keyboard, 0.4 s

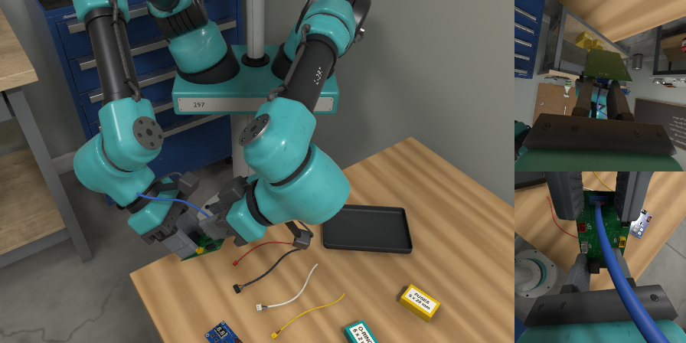R -113 603 472, 63 75 -23, -19 -14 -97, 36. L -63 536 457, -70 67 25, -34 -1 -94, 25. Camera 1528, 0 69 73, 100 0 0

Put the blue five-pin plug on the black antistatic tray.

R> x10 L> x25
